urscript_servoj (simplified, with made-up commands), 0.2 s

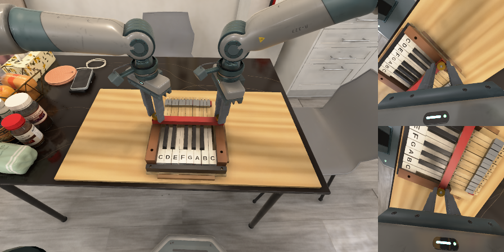R joints 116 21 -125 111 -73 60 153, 545 -88 104, 0 0 -100, 97 25 0, 25. L joints 100 34 -103 114 95 -80 -137, 544 131 105, 0 -1 -100, 58 82 0, 36. Torso joints 596. Base. Head 2 51. Camera 132 3 565, 62 2 -78, 4 -100 0
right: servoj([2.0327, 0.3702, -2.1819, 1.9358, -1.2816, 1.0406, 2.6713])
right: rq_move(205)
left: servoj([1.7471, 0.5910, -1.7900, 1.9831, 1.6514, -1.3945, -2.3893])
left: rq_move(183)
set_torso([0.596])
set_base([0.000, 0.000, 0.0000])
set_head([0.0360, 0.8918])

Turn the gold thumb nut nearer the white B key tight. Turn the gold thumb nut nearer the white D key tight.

right: servoj([2.0354, 0.3706, -2.1804, 1.9360, -1.2779, 1.0393, 2.6813])
right: rq_move(255)
left: servoj([1.7589, 0.5881, -1.8037, 1.9831, 1.6555, -1.3857, -1.8840])
set_base([0.000, 0.000, -0.0004])
